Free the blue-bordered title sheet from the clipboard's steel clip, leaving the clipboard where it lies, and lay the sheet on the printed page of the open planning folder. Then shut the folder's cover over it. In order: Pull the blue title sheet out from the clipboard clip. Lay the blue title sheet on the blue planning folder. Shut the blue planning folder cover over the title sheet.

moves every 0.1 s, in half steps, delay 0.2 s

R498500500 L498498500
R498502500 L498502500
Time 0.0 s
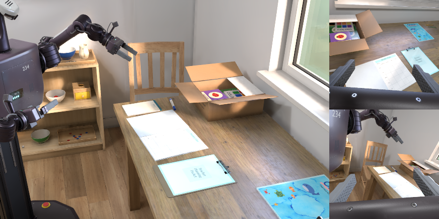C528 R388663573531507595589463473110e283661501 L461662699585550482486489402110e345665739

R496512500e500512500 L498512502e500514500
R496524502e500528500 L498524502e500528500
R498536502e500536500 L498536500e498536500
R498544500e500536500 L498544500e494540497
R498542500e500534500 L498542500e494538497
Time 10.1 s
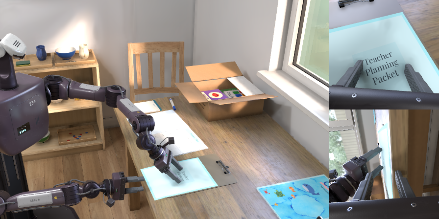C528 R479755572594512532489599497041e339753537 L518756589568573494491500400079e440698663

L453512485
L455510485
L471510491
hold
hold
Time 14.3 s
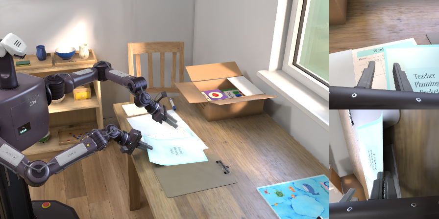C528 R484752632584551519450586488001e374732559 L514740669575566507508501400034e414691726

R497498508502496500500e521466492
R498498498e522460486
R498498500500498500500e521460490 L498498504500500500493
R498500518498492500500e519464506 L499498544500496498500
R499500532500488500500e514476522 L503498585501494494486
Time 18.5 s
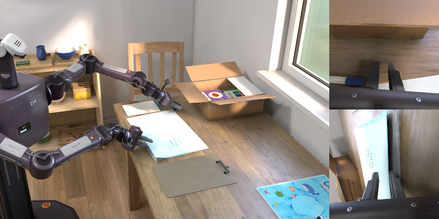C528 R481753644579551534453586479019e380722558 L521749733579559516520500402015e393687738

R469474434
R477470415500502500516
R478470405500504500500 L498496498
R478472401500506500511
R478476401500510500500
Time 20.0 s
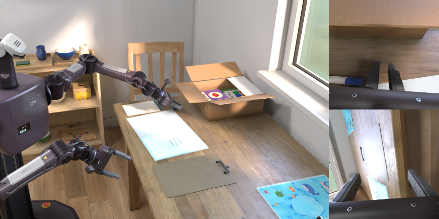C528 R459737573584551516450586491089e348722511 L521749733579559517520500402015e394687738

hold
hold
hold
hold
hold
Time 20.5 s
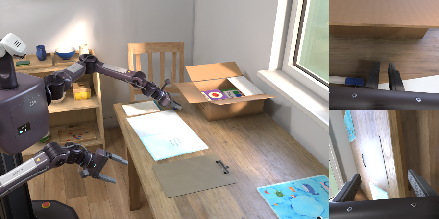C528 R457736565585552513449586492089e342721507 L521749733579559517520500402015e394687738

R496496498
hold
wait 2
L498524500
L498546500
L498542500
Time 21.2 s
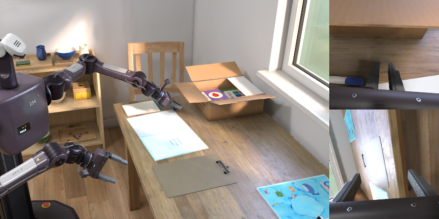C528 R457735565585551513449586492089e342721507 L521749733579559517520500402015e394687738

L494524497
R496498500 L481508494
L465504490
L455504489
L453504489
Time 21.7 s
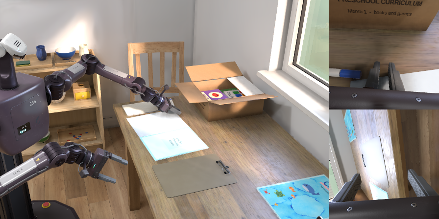C528 R457735565585551513449586492089e342721507 L520757733580558517520500402015e395687737

L455504489
L457506489e473494507
L457506489e471496507
L455506489
L455506487
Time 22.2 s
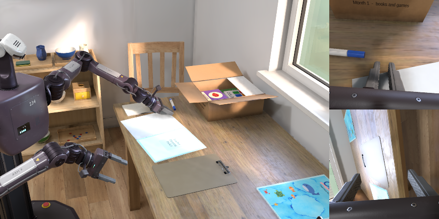C528 R457735565585552513449586492089e342721507 L508757730580558517521500402015e387684740

L459504488
L473494493
L486482497
L496462498
L498454500
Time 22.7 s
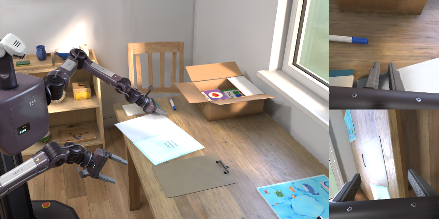C528 R457735565585552513449586492089e342721507 L499756728579559517521500402015e380682742

L498468500
L498488500
hold
hold
hold
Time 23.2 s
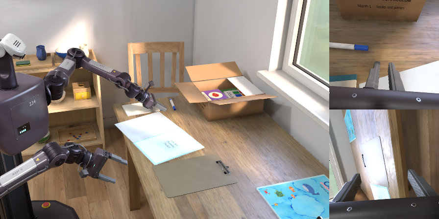C528 R457735565585551513449586492089e342721507 L499749728579559516520500402015e377681742

hold
R498496500
R498492500e502490500 Le504502500
R498488498e502486500
R496486498e502486500 Le508488499
R496484500e502484500 Le510484499
R498478500e502478502 L498498498e512482499
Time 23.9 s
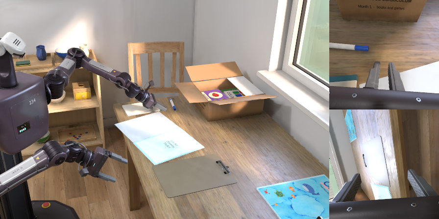C528 R457734565585552513449586492089e342719507 L499749728579559517520500402015e377680742

R498474500e502476502 Le514478497
R498472500e502474502 Le516476498
R498468498e502470500 Le516474498
R498466498e502466500 L498498500e518472498
R496464500e502464500 Le521472496
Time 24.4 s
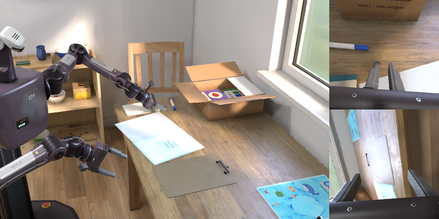C528 R457727565585551513449586492089e342713507 L499749728579559517520500402015e379675742

R496460500e502462502 Le523470496
R496458500e502462502 Le525468495
R498458500e504460502 Le525468495
R498458500e504460502 Le527470495
R498454498e504458502 Le527470493
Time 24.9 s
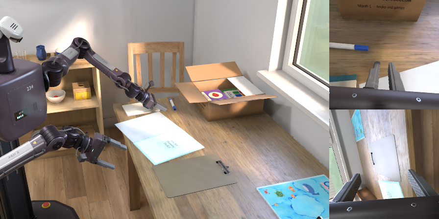C528 R457717565585552513449586492089e342703506 L499750728579559517520500402015e384666741

R498454498e504458500 Le529470493
R498454500e506458501 Le527472493
R496454500e506460503 Le527476491
R496454500e504460502 Le527476491
R496458500e502460502 Le529476489
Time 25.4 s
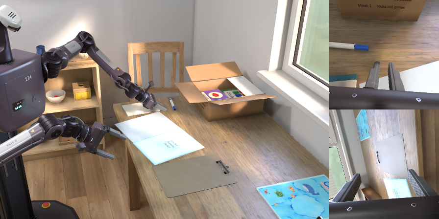C528 R457704565585551513449586492089e343691506 L499750728579559517520500402015e390657739

R498460500e502460502 Le531474487
R498460498e502458502 Le531476487
R496460498e502458500 Le532476485
R496460500e504462500 Le530480485
R498462500e504466502 Le524484486
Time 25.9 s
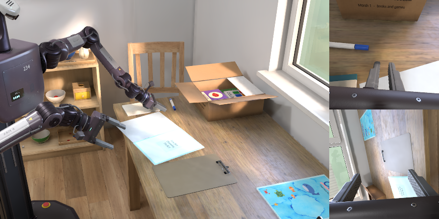C528 R457693565585552513449586492089e343680507 L500750728579559516520500402015e398650736

R498464500e502466502 Le524484486
R496468500e500464502 Le526482485
R496472498e500466502 Le526484485
R496474498e502474502 L498494498e522488486
R498478500e504480502 Le515492490
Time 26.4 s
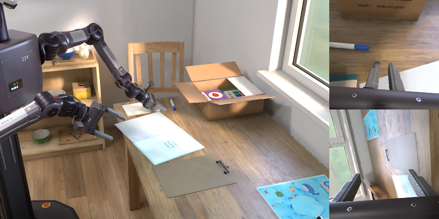C528 R457684565585552513449586492089e342669506 L499750728579559516520500402015e404644733

R498480500e504482502 Le511496491
R496482500e504486502
R496488500e504492502
R496492498e504494502
hold
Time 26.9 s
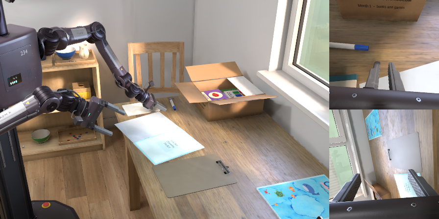C528 R457679565585552513449586492089e342664506 L499750728579559517520500402015e408641730

hold
R498498500 L468492483490488497507
L437488465483476494513
L426486458481470494500
L426488456480470496520
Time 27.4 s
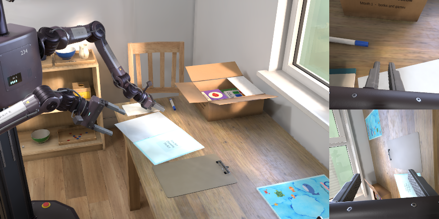C528 R457678565585552513449586492089e342663506 L495749725579559518526495404015e407640731

L428490458480472496500
L430490459481472494519
L430490459481470494500
L428490458479470494507
L426490458479472494500
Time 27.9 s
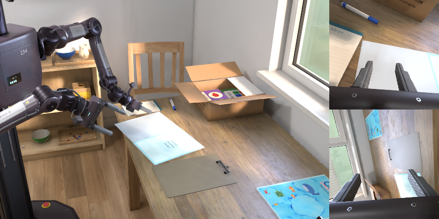C528 R457678565585551513449586492089e342663506 L475746714575560529551476418043e403637734

L426490458480472496507
L426490458480470496500
L428490456481470494506
L428492456481472494500
L430492459481472494507
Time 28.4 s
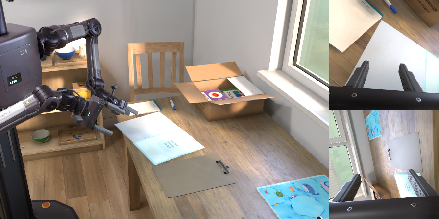C528 R457678565585551513449586492089e342663506 L455744703568563537570459442063e403637734

L435500463480472496500
L447508470482474496500
L464516480486478497500e516522486
L479520488488482497500e498514496
Re500500500 L483522492488484497500e485514507
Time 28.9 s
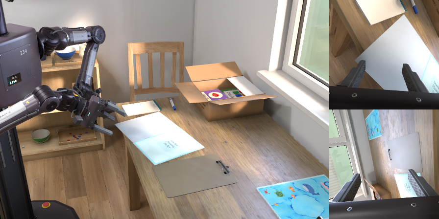C528 R457678565585551513449586492089e342663507 L439744693560568541580448470070e408645729

Re500500500 L485520492488486497500e479520510
L490520497490486497500e475522507
L492522499492488499500e473528509
L494522499492490499500e471524509
L496522500492488497500
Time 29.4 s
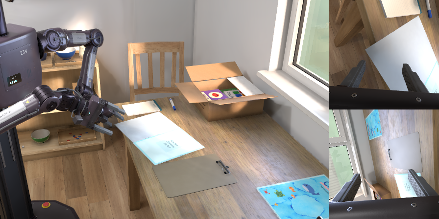C528 R457678565585551513449586492089e342663506 L437750692557570543581443486070e405649730

L500524498492488497500
L506530501490486497500
L512530505488486497500
L523520508492490497500
L533510511496494500500
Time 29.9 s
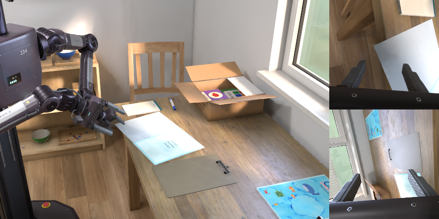C528 R457678565585552513449586492089e342663506 L438759692552573544581441502070e397657732

L541502512
L535498512
L519496506
hold
hold
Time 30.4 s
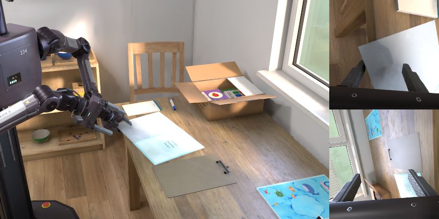C528 R457678565585552513449586492089e342663506 L447761695551575543581441507070e386663734

L498484498500500498494
L500470498502502498485
L503456494508510501500
L503452488516518502482
L506464483518520500500
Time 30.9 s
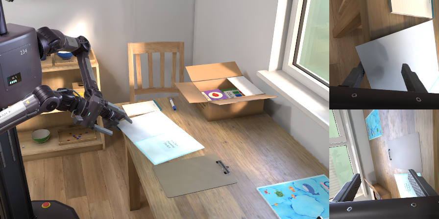C528 R457678565585551513449586492089e342663506 L447758695551574543580441506067e386662734

L510478481516520500500
L508486481516518502497
L506474479518520502500
L504460476520522502500
L504452476522522504496
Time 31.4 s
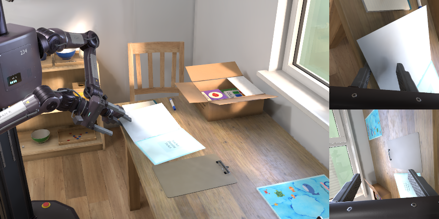C528 R457678565585552513449586492089e342663506 L450749690559567544580443481046e399654732

L507450471524524504500
L509450467526526503497
L514450463528526503500
L509464469522520502500
L502482484512510501500
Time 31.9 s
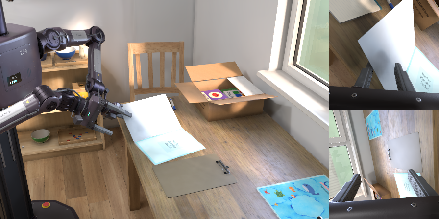C528 R457678565585551513449586492089e342663506 L453736683568559544573453451039e407647729

Le509498495
L498498498502502500497
L508482483510510501500
L513472471520518502500
L508478477516514502500
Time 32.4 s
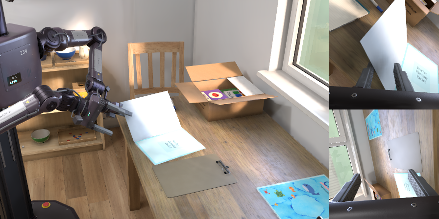C528 R457678565585551513449586492089e342663506 L454732679571556544569460440036e409648728

L501492490e509502493
Le511494493
hold
L500494496504502500497e511496493
L508484479516512502500
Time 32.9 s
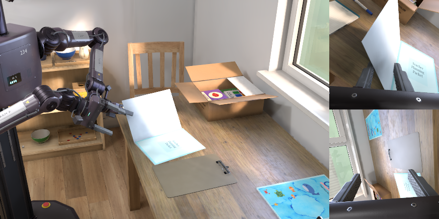C528 R457678565585551513449586492089e342663506 L456729675573553543564466432036e412648726

L518474462524520500500
L523474454528522501496
L525478454530522503500
L527482455532522503500
L531488451532520503500
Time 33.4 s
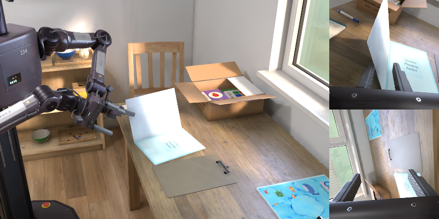C528 R457678565585552513449586492089e342663506 L461724667579546541554481418032e416650721

L536494445530518505500
L538502442529518511503
L541512436531516515500
L543522434530514517505
L541532436528514517500
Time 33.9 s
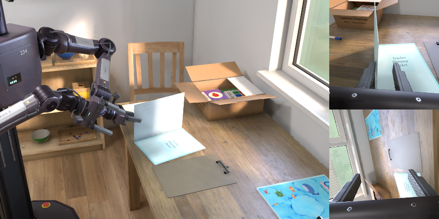C528 R457678565585552513449586492089e342663506 L471723652583540539538511408032e422657711

L538542440528514519504
L538552444528514519500
L533558449526514519503
L528560459524512517500
L521560468521512514500
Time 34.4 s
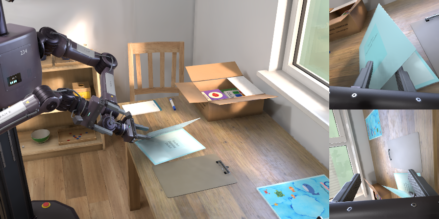C528 R457678565585552513449586492089e342663506 L482735635581543541522542412044e426670694

L514554477515510510500
L506538483507506507500
L486520482
L468504481
L462496478
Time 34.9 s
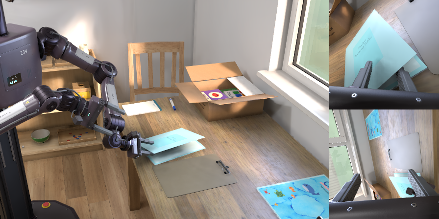C528 R457678565585551513449586492089e342663506 L487748628579545541510556418044e427675679

L460490478498498500514
L456478481494498501500
L449464485490498501535
L445448490486496501500
L437436491484494502540
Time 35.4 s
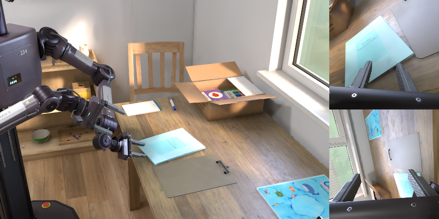C528 R457678565585551513449586492089e342663506 L476746622579547540510554416053e425678678

L435430489482494502500
L443438490484496500500e486508523
L466466494e495500510
L490492501498498500500
L500500500
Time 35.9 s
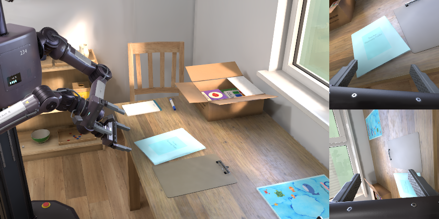C528 R457678565585551514449586492089e342663506 L461731619576554535512541410100e419682687

L500500500500500500500
hold
hold
hold
hold
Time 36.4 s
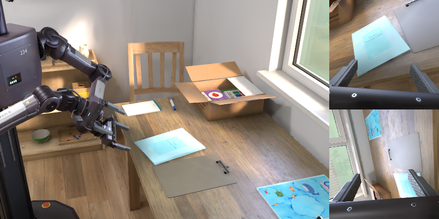C528 R457678565585551514449586492089e342663506 L460730619576555535513541409100e419682688

hold
hold
hold
hold
hold
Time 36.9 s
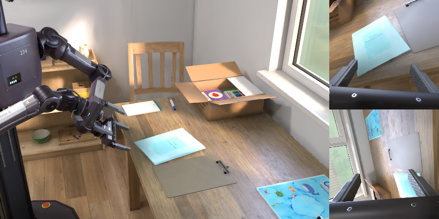C528 R457678565585551513449586492089e342663506 L460730619576555535513541409100e419682688

done
